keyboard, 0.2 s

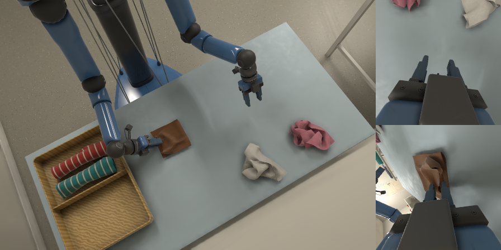R -197 1287 339, 66 69 31, -62 73 -29, 18. L 245 1216 514, 24 86 -44, -88 0 -48, 50. Base. Camera 1318, -4 95 31, 100 4 0

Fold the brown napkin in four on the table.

R> a13 s7
